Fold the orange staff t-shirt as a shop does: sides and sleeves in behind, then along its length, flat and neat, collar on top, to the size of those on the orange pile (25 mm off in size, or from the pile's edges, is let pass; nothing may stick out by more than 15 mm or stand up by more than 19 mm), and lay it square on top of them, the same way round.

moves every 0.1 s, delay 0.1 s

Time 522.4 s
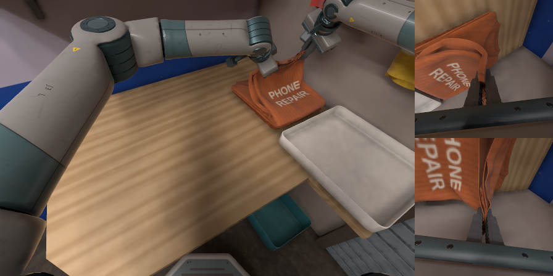C550 R598589433512582557456453577007e628539318 L557592412537569563457453577008e452540340 E500550

R492511513 L492509511
R492512512499499501500 L493510511499499501500
R493512512 L493510511
R493512512499499501500 L494511510499499501500
R493513511 L494511509
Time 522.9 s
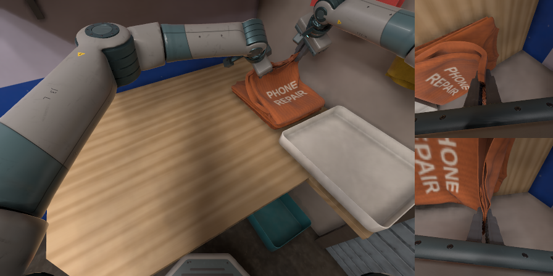C550 R596594438511583555456454577007e623541322 L555596417535570562456454577008e453543340 E500550

R493513511 L494511509499499501500
R493513510499499500500 L493511509
R494512509 L494510508499499501500
R495511508499499501500 L495510507
R495510506 L496509505
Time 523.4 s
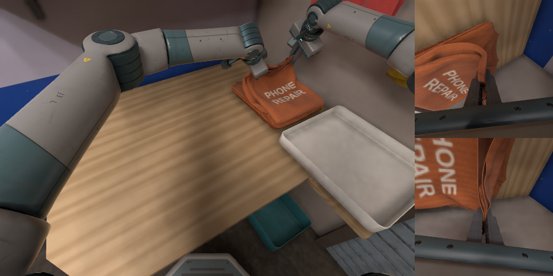C550 R593599443510584554455455577007e617544326 L553601421534572561456455577008e454546340 E500550

R496509505 L496508504
R496506503 L496506503499499500500
R497504502500500500500
R498502501 L497501501
hold
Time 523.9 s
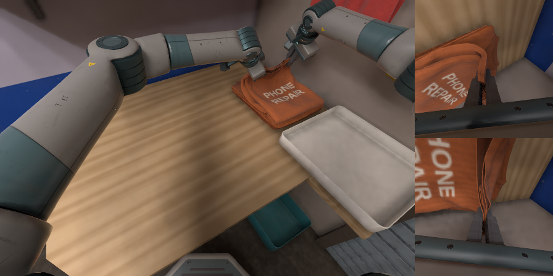C550 R592603445509584553455456578007e614546328 L552604423533573560455456578008e455548340 E500550

hold
hold
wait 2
R499500500500500500500 L499500499
R498502501499500500500 L498502500
R497505503 L497506502
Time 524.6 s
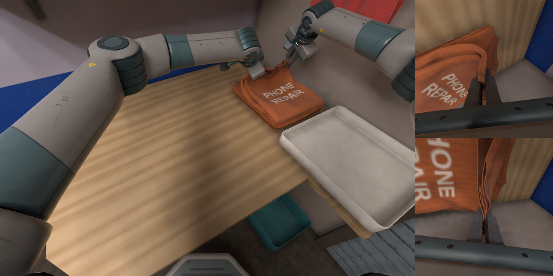C550 R592604446509584553455456578007e613547328 L552605424533573560455456578008e455549340 E500550

R496508505 L496508504500500501500e506505500
R495510506500499501500 L496510505e507505499
R496511507 L496510506
R496512506500499501500 L496511506500500501500
R496512506 L496511505500499501500
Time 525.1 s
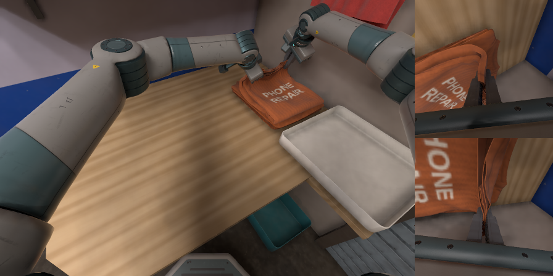C550 R591608448508585552455456578007e610548330 L551608426532573560455456578008e456550340 E500550

R495512506 L496512505
R496513506 L496512505500499501500
R496513505 L496512504
R496513504500499501500 L496511504
R496512504 L496511504
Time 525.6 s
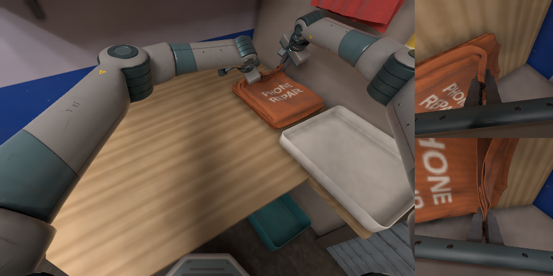C550 R590613451507585552455457578007e605552332 L550613428531574560455456578008e458553340 E500550

R497511504 L496511504500500501500
R497510503 L496510503
R497509502 L497508502
R497507501 L497506501
R498505500 L498504500
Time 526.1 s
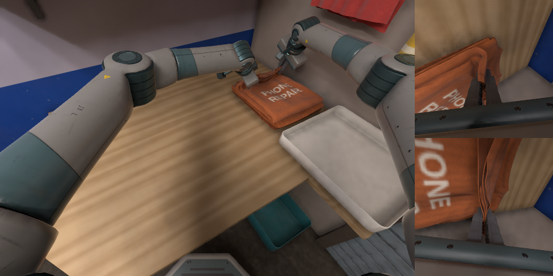C550 R589618453506586551454456578007e602554334 L549618430530574560455456578008e459556340 E500550

L498503500
hold
hold
R499500499
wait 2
R499500498 L499499498
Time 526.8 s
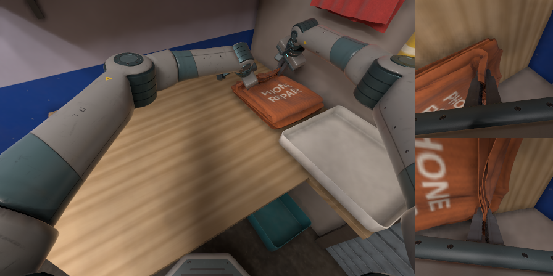C550 R589619453506585552454456577007e601555334 L549619430530574560455456578008e460557340 E500550

R499500497 L500499497
R500500496 L500499496
R501499495 L501499495
R502499494 L501499495500499500500
R502499494 L501500495
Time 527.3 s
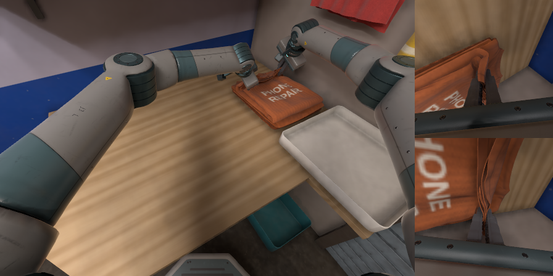C550 R589619453506585552454456577007e602555334 L549619430530574560455455578008e460557340 E500550

R502500494 L501500495
R501500495 L501500495
hold
hold
hold
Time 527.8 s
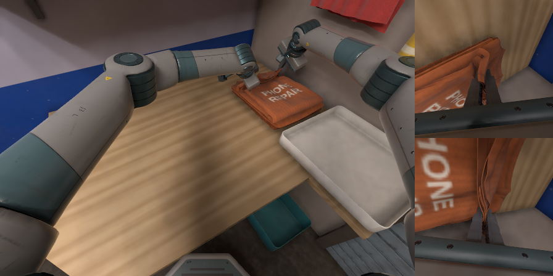C550 R590619452505585552455456577007e604555333 L550619429530574560455455577008e460557340 E500550

hold
R501497495 L500497496499501500500
R503494493 L501494494
R505489489 L503490491
R507485486500501499500 L505486488500501499500
R508480482501501499500 L506482484501501499500
R509476479502502499500 L507478481502502499500e496487502
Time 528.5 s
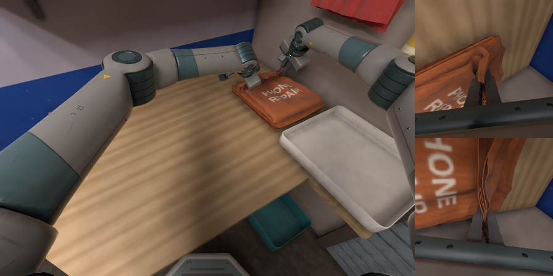C550 R591617449506585552454456577007e608554331 L551617427530574560455456578008e459555340 E500550

R510472476502502499500 L508475479502502499500e494484501
R511469474502502498500 L510474477502502498500
R512468472502502498500 L511473475502502498500
R513468472502502498500 L511473474502502498500
R513468471502502498500 L510473474502502498500
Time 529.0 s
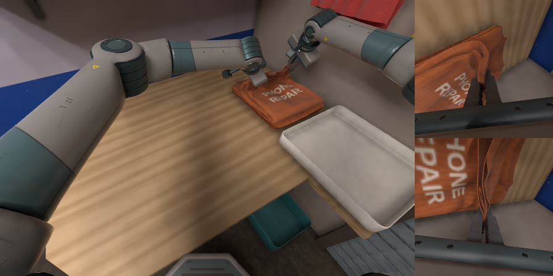C550 R595607441509584554455455577007e620548325 L554608419533572561456455578008e456549340 E500550

R513468471502502498500 L510473474502502498500
R512468471502502498500 L510473474502502498500
R512469471502502498500 L511473474502503498500
R512469471 L511473473
R512469471501502498500 L511473473501502498500e501485499
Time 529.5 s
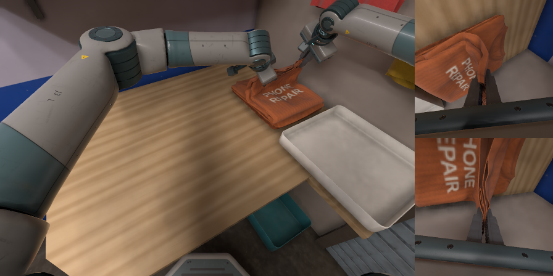C550 R600595431512582556456454577007e631542316 L559598410537570562457454577008e453544341 E500550

R512469471 L511473473e503483498
R512469471 L511472473501501499500
R512470471500501499500 L511472472
R511470472 L512471472500501499500
R512470472e515487481 L511470473
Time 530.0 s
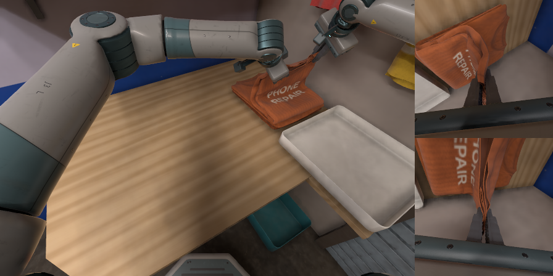C550 R605584420515581557457454577007e639538309 L563589400539568562457454578008e454537340 E500550

R511469473 L511471472
R512470472 L511471473
R511470472 L511471472501501500500
R512470472 L511471473
R512469473 L511470472
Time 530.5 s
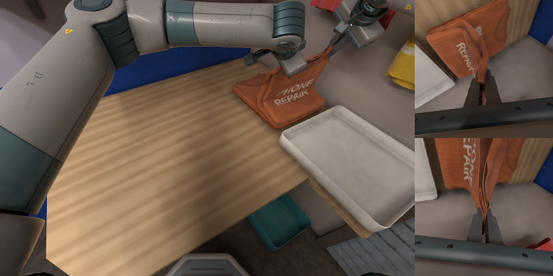C550 R610573410515581557457454577007e645533301 L568578390540568562457454578008e456531339 E500550

R511470473 L511470473e513479493
R511470474 L511470473500500500500
R511472475500501499500 L510472475
R510473477 L510474476499500500500
R509476479 L508476479
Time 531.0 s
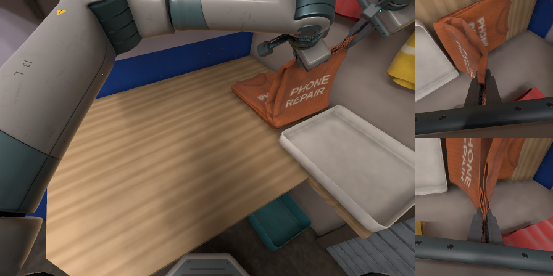C550 R615562400515581557457454577007e649530293 L572567381540567562458454578008e460522336 E500550

R507478481499500499500 L507479481
R506481484 L506481484
R505484486 L505484485
R504487488 L504487488499500499500
R503489490 L503490490
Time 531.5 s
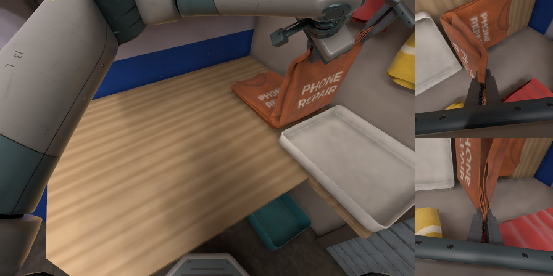C550 R618555394516581556456455578007e651528289 L576559374540568561457455578008e464517334 E500550

L501493494
hold
hold
hold
hold
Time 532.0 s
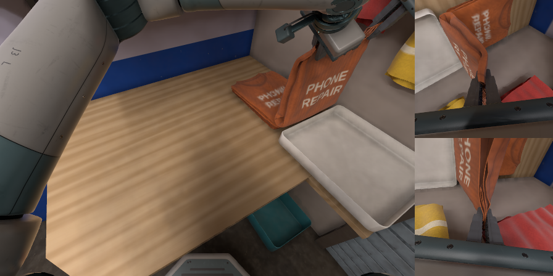C550 R619552392516581556456455578007e652527288 L577557372541568561457456579008e464516334 E500550

hold
hold
hold
hold
hold
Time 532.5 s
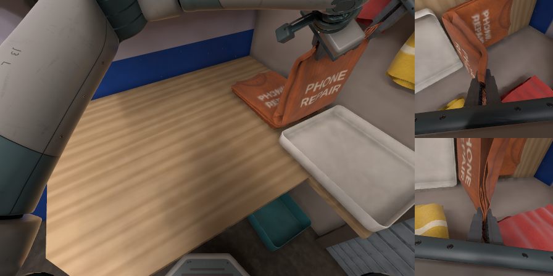C550 R619552391516581556456455578007e652527288 L577557372541568561457456579008e464516334 E500550

hold
hold
hold
hold
hold
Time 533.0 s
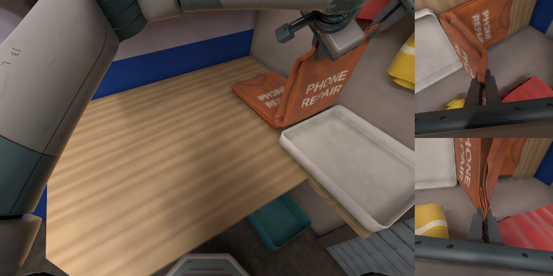C550 R619552391516581556456455578007e652527288 L577557372541568561457456579008e464516334 E500550

R497499501 L498499500501500500500
R495499504500501500500 L497499503502500501500
R493500508 L494501507
R491502512 L492502511
R490504515e491497513 L490504515
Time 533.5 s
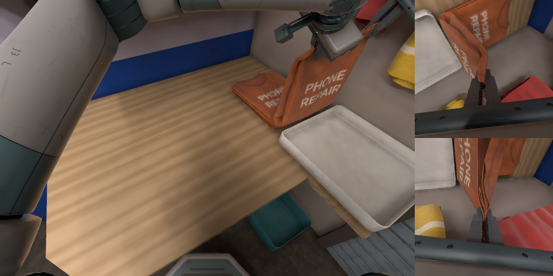C550 R618553393517581556457455578007e651527289 L576557373540568562457454578008e464516334 E500550

R490506517 L489506517
R490508517501500500500 L489508517
R490510516 L489510516e492510505
R490513515 L490513516501500500500e492509504
R491516515502500500500 L490516515
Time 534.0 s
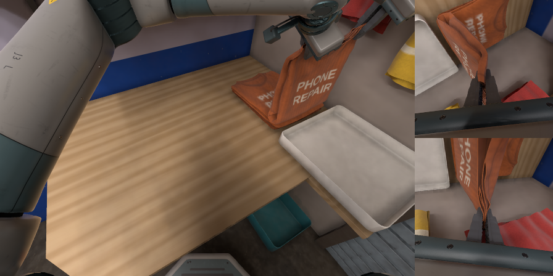C550 R614556400517581556457455578007e648527294 L573561380540568562457454578008e461519335 E500550

R491518515 L491518515502500500500
R492518515 L491518514
R492518514 L491518514
R491517514501500501500 L491518514
R491517514 L491517515
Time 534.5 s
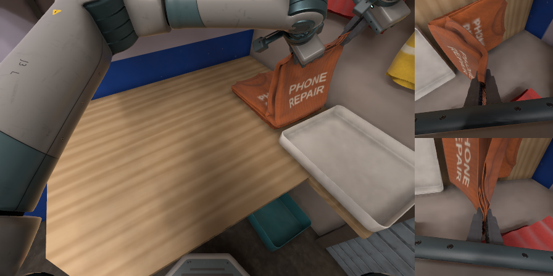C550 R611563406517581557457454578007e646529298 L570568386540567563457453577008e458523337 E500550

R491517515 L491517515
R492517515 L492517515
R492517515 L491517515
R491517515 L491517515500500501500
R491516515 L491516515
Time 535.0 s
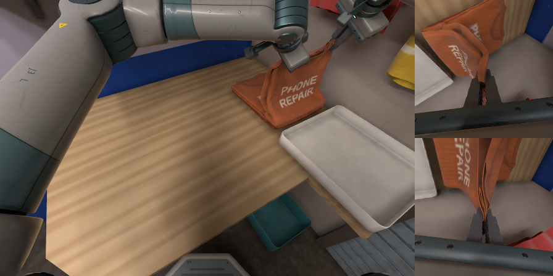C550 R609570412516581557457454578007e643532302 L567575392540567563457453577008e455529338 E500550

R492517515 L491516515
R491517515 L491516515
R491517515 L491516515
R491517515500499500500 L491517515
R491517515500499501500 L491516515500499501500e500509501
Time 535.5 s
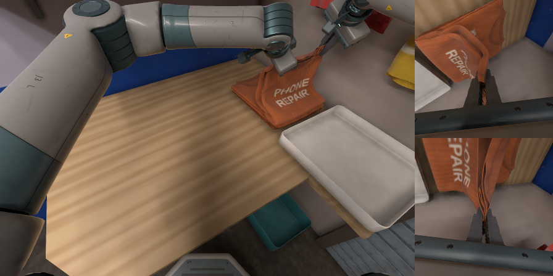C550 R606577418516581557457454578007e639534307 L564582398540567562458453577008e454534340 E500550

R491516516 L491516514
R491517515500499501500 L492515514500499501500
R491517516500499501500 L492515514500499501500
R491517516500499501500e487506513 L491515514500499501500
R491517516500499501500 L491515514500499501500
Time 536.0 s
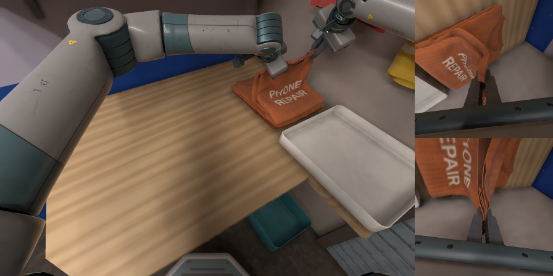C550 R603584424514581556457454577007e635537312 L561588404538568563457453577008e453537340 E500550

R491517516500499501500 L491515515499499501500
R491517516499499501500 L491515515499499501500
R492517517499499501500 L492515515499499501500
R491517517499499501500 L492515514499499501500
R491517516499499501500 L492514514499499501500
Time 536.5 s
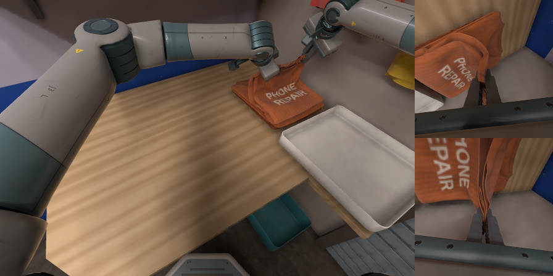C550 R600592431512582555456454577007e630540316 L558595410536569562457454577008e453541340 E500550

R491516515499499501500 L492514514498499501500
R492515514499499501500 L492513513498499501500
R493515513499499501500 L493513511
R493514511 L494511509499499501500
R494512510499499500500 L494510508
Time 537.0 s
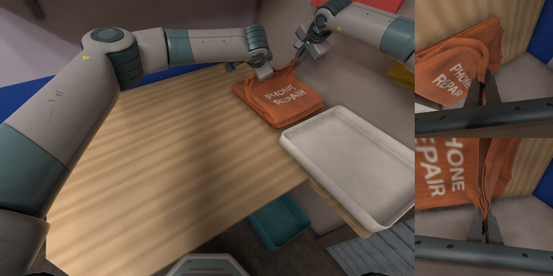C550 R597599437510584554456455578007e624543321 L556600416535571561456455578008e454545340 E500550

R494510508499499500500 L495508507499499501500
R495509507 L495507506
R496507505 L496506505
R496505504 L497505503500499500500
R498502502500500500500 L497502501500499500500
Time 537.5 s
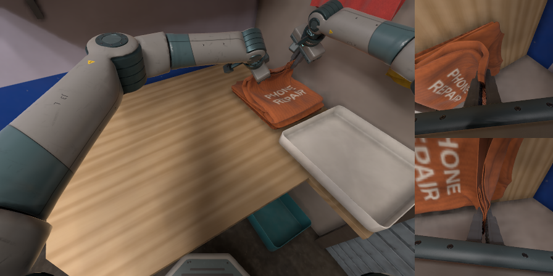C550 R595603440509584553455456578007e620545324 L555604419533572560456456578008e455547340 E500550

L498500500
hold
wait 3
R500495496 L500497496
R501492492 L501495493500501499500
R504487487501501499500 L504492488501501499500
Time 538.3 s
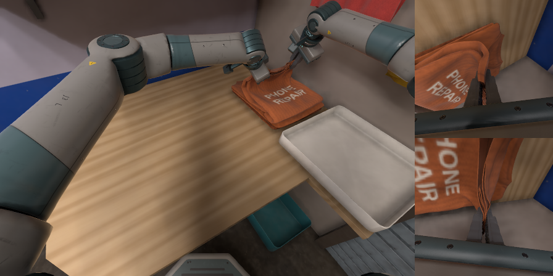C550 R595604441509585553455456578007e619546325 L554604419533573560455456578008e456548340 E500550

R507483483502502499500 L505488485501501499500
R509479478503502498500 L507484480502502498500e496490500
R511476474503502498500 L509480477503502498500e497489500
R512473471503502498500 L510478474503503498500e497487500
R512471470503502498500 L511477472503502498500
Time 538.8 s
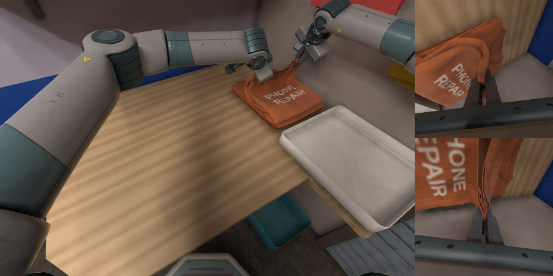C550 R598598435511583555456455578007e626543320 L557600414535571561456455578008e454545340 E500550

R512471470 L511476472502502498500
R512471470502502499500 L511476472502502499500
R512471470501502499500 L511474473
R512471470 L512473472501501499500
R512471471 L512473472501501499500
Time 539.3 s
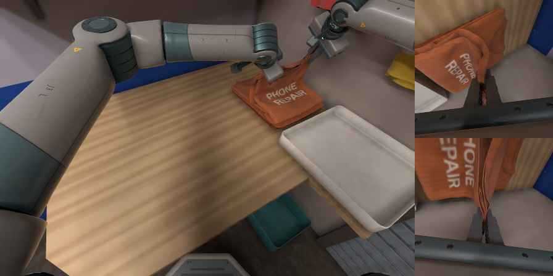C550 R603588424514581557457453577007e636539312 L561592404538568562457454577008e453540340 E500550

R512471472 L512473472
R512471472500500499500 L511472472
R512471472 L512472472
R512471472 L512471472e511480495
R512470472 L511471473e511481495
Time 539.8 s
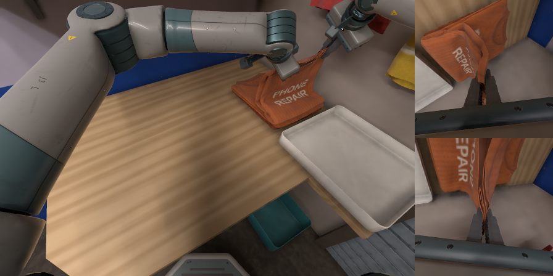C550 R608577414515581557457454577007e643535304 L566582394540567563457453577008e455534339 E500550

R511471472500501500500 L511472473e511479494
R512470473 L511471472
R511471473 L512471472
R512471473 L511471472
R511473474 L511473474
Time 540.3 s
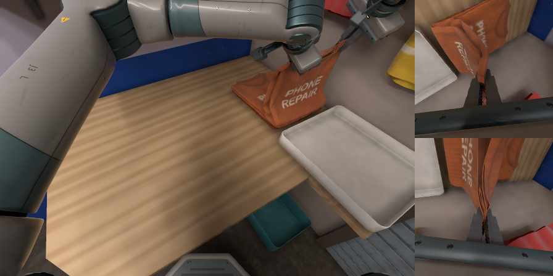C550 R613566404516580557457453577007e648531296 L571571384540567562457454577008e459525337 E500550

R510474475499500499500 L510475475499501499500
R508477478 L509477478
R508479480e505491489 L507479481
R507482483 L506482483
R506485485 L505485485
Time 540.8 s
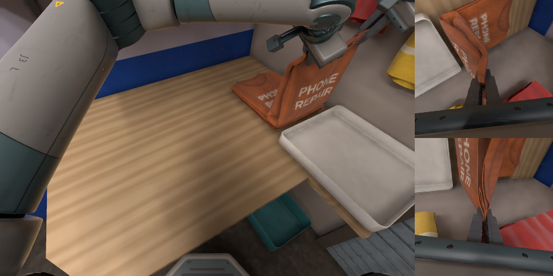C550 R617557395516581557457454578007e651529290 L575562375540568562457455578008e463520335 E500550

R504487487 L504488487500500500500
R503490490 L503490490
R501492494 L501493493
R500495496
R499497498499500500500
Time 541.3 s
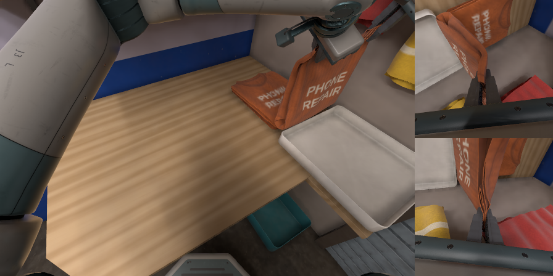C550 R619553391516581556457455578007e653527287 L577558371541568561457455578008e465517334 E500550

hold
hold
hold
hold
hold
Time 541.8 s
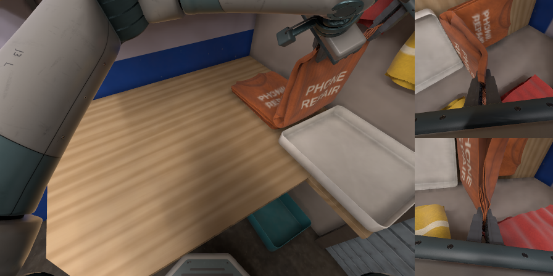C550 R619553391516582556457455578007e653527287 L577558371541568561457455578008e465517334 E500550

L499498499
hold
R499500500501501500500 L498499500
R498502501 L498501501
R497505503 L497504503
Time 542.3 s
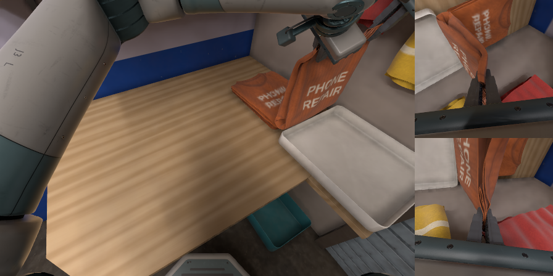C550 R619553391516581556457455578007e653527287 L577558371541568561457455578008e465517334 E500550

R495507505 L496507506
R494510508 L494510508
R493512510 L493512511
R493513512 L492514512
R492514513 L492515513
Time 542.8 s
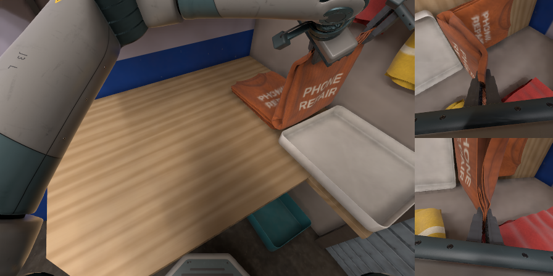C550 R618556393517581556457455578007e652528289 L576561373541568561457455578008e464519335 E500550

R492514513501500500500 L492515513
R492514513 L492514513501500500500e495511504
R492513513502500500500 L491514513e495508503
R492513514 L491514513e495508503
R492513514 L491514514e495512504
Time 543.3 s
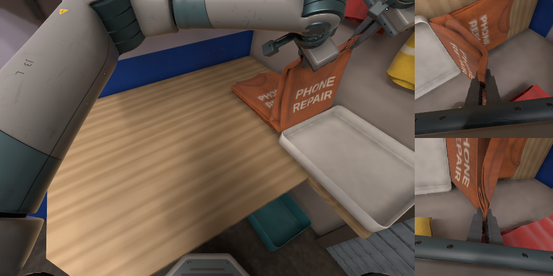C550 R615562398517581556457455578007e650530293 L574567379540567562457455578008e461523336 E500550

R491514514 L491514514501500500500e496513504
R492514514501500500500 L492514514
R492514514 L492514514
R492513514 L492514513501500501500
R492514513 L491514513
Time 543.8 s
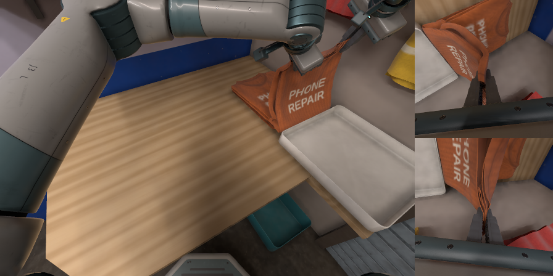C550 R612568404517580557457454578007e648532297 L571572385540567562457454578008e458527338 E500550

R492514513 L491514513
R492514514 L491514514
R491513514 L492514514
R491514514 L492514514
R492514514 L492514513
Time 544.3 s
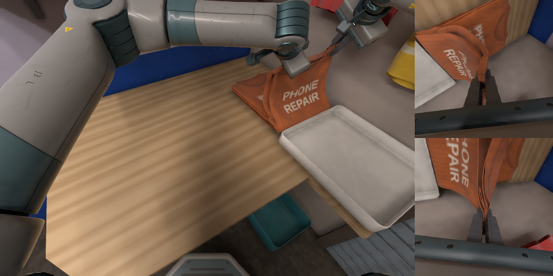C550 R610574410516580557457454578007e645534301 L568578390540567562457453577008e456531339 E500550

R492514514 L492514513
R492514514 L491514513500499500500
R492514514e490504512 L491514514
R492513514 L491513514
R491513514 L491513514
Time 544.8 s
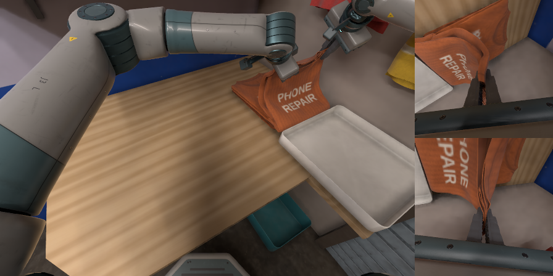C550 R607580416517580557457454578007e641536305 L565584396539567563457454577008e455535340 E500550

R492513514500500501500 L491513513
R491513515 L491513514
R491513515500499501500 L492513514500500501500
R491513515 L492512514
R492513515500499501500 L492512514499499501500e501506500
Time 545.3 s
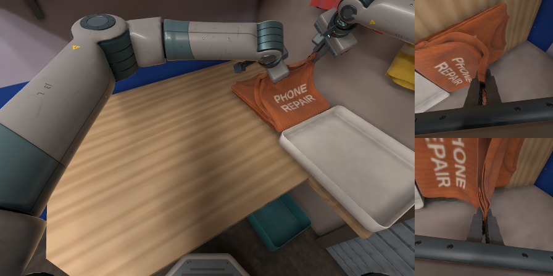C550 R604586422516581557457454578007e637538310 L563590401539567563457454577008e453540340 E500550

R491513516499499501500 L492511513499499501500
R492513516499499501500 L491510513498498501500
R491513516499498501500 L491510514
R491514516499499501500 L492511514498499501500
R492514515499499501500 L492512514499499501500
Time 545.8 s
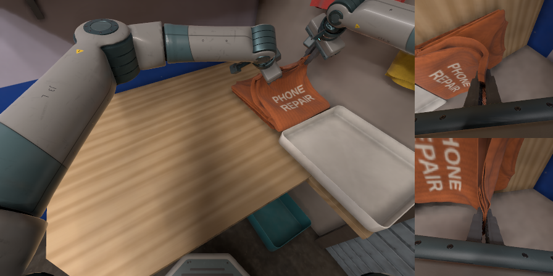C550 R601591428514582556457454578007e632540315 L560595407537569562456454577008e453542340 E500550

R491514516499499501500 L493512513499499502500
R492514515499499501500 L492512513499499502500
R492514514499499501500 L493511512499499501500
R493514513499499501500 L493511511499499501500
R493512512 L493510510499499501500
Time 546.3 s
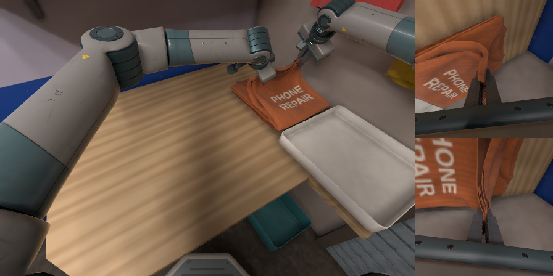C550 R598597434511583554456455578007e627543320 L557600413535571561456455578008e454545340 E500550

R494510510499499501500 L494508508499499501500
R495508508 L495507507
R495507507 L496506506499499501500
R496506505 L496505504
R497504504500499500500 L496504503
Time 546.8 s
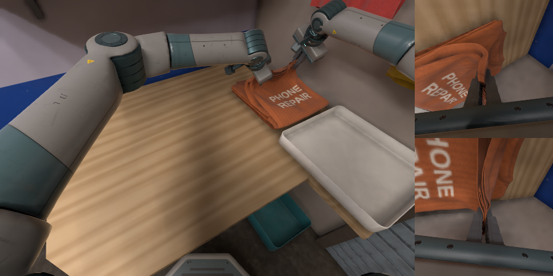C550 R597602439510584553456456578007e622545323 L556604416534572560455456578008e455547340 E500550

R498502502 L497502501
hold
hold
hold
R499500500 L499499500500499500500
R498502501500500501500 L499501501
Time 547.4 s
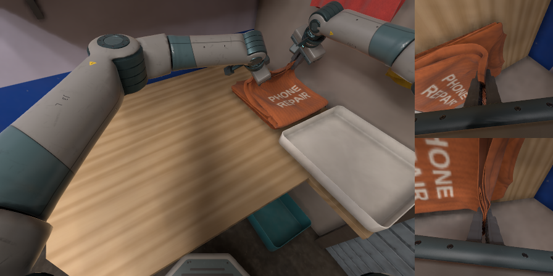C550 R596604440509584553455456578007e621546324 L555605417533573560455456578008e456548340 E500550

R497505503 L498503502
R496507504499499501500 L497506503500499501500
R496509505 L497507503500498501500
R495510506500498501500 L497508503
R495511506 L497509503500498501500
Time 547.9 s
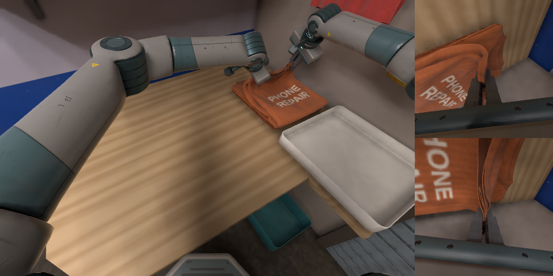C550 R595606442508585552455456578007e618548326 L555607419532573560454456577008e457549340 E500550

R495510506500498501500 L496509504
R495510506 L496510504500498501500
R496510506 L496510504
R496511505500499500500 L496510504
R496511505 L496510504500499501500
